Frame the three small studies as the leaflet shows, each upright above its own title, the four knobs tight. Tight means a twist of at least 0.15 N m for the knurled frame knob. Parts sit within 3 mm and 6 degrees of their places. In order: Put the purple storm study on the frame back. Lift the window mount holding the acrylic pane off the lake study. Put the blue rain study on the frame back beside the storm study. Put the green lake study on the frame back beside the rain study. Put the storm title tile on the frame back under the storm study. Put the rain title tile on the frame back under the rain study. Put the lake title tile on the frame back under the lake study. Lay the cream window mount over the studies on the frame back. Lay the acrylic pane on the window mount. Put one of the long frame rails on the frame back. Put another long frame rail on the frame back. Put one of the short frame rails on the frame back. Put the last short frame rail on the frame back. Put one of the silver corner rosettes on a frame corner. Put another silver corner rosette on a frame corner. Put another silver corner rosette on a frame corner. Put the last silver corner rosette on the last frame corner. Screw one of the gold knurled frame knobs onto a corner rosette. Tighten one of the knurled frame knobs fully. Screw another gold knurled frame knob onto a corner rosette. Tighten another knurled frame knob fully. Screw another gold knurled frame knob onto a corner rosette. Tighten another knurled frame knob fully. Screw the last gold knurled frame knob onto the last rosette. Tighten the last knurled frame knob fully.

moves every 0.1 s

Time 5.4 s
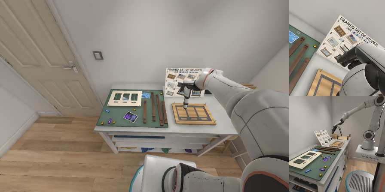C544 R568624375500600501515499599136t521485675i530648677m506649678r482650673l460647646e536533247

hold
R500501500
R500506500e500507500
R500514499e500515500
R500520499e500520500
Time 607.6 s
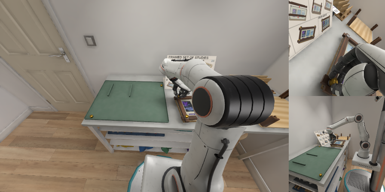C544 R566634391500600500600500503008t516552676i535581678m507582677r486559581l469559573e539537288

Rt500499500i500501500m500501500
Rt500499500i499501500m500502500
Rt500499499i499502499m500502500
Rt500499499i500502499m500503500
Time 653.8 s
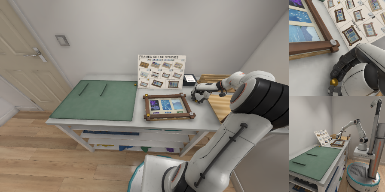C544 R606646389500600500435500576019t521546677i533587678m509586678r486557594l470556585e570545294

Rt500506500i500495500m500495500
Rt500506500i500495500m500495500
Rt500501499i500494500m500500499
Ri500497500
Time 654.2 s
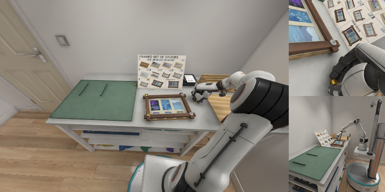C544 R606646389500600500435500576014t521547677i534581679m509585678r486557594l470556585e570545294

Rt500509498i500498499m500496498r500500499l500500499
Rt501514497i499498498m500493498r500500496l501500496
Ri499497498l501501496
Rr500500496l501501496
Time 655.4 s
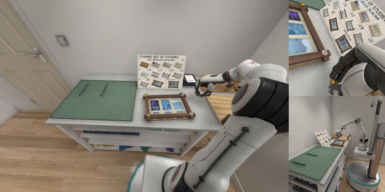C544 R606627389500600500435500576012t522549677i533582678m509584679r486559581l469559573e567542290

R500490500t501514496r500502498
R500496500t501513497m499492497
Rt501510497i499496499m500494498r500502499
R499499499
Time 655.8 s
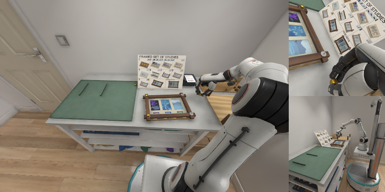C544 R606626389500600500435500576012t522549677i534582678m509584679r486560580l469559573e567542290

hold
Rt500510497m500493497
R496498500500497500500
R490497503500491500500
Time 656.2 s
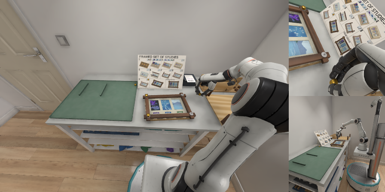C544 R605625389500600500433500574012t522549677i533582678m509584679r486561580l469559573e567542291

R479497509500482500500
R465497515500471500500
R457497518499463500500t500513496i499495498
R453498520499460501500t500514496i499494498m499492497
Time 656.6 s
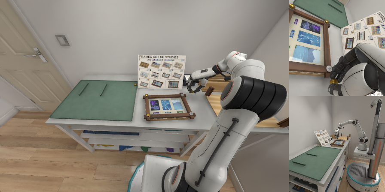C544 R592624395501600501410501543012t522549677i533582678m509584679r486561580l469559573e568548300

R459499518499466501500
R469499513499475501500
R482499506499485501500
R493499502t501514496
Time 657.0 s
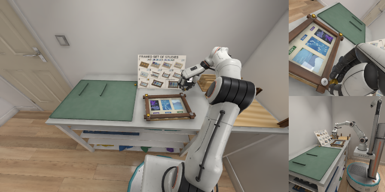C544 R579624401501600500400501505012t521550677i534581678m508584679r486561580l469559573e567555312

hold
R500499499
hold
hold
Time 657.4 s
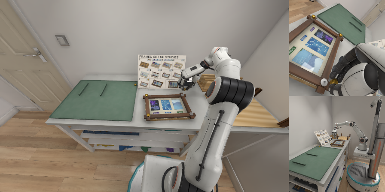C544 R579624401500600500400500505011t522550677i534581678m508584679r486561580l469559573e567556313

R499503497
R498506495
R497510493
R496511492
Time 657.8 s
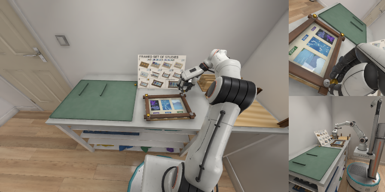C544 R578628399500600500400500505011t522550677i534581678m508584679r486561580l469559573e566555312

R497510493
R498507494
R499503496
hold
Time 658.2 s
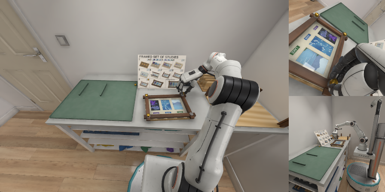C544 R577631397500600500400500505011t522550677i534581678m508584679r486561580l469559573e565553310

hold
R500500500t500516496i499493498m500491496
R500502500m500490496
R500502499t500516495
R499502499t501516495
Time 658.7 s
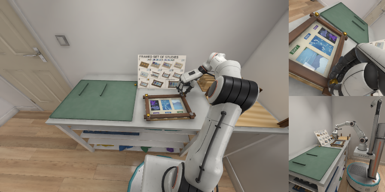C544 R577631397500600500400500505011t521550677i534581678m509584679r486561580l469559573e566553310

R500501499
R500501499
hold
R499500499
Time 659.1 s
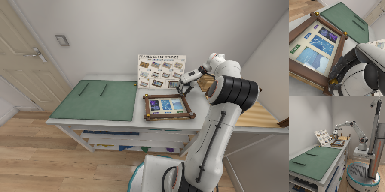C544 R577632397500600500400500505011t521550677i534581678m509584679r486561580l469559573e566553310

hold
hold
R499500499
R499501499500503500500t501515495m500492496
R499501499500519500500
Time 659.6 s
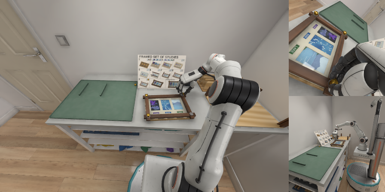C544 R577633397500600500401500510011t521549677i534580678m509583678r486561580l469559573e565553310

R499500499500536500500t501514496i498495498m500493497
R499500499501545499500m500494498
R499500499502548499500
R499499499502546499500
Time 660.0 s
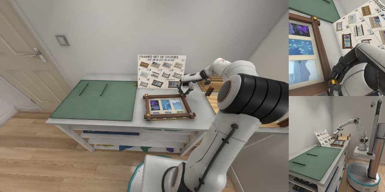C544 R577633398500600498428501569012t521548677i533580678m509583678r486561580l469559573e559542295

R499499499502542499500
R499500499502538499500
R499499499502533499500
R499499500502527498500
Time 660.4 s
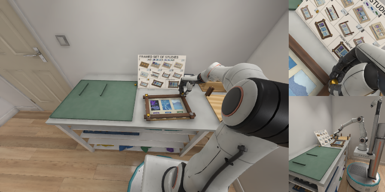C544 R577633398499600499474501596012t521549677i533580678m509583678r486561580l469559573e551536281

R499499500501524498500
R499499500501523498500
R499499500501523499500
R499499500501521499500
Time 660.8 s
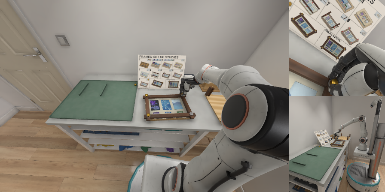C544 R577633398499600500508500600012t521549677i533580678m509583678r486561580l469559573e546534275

R499499500500520499500
R499499500500519499500
R499499500500519499500
R499499500500519499500
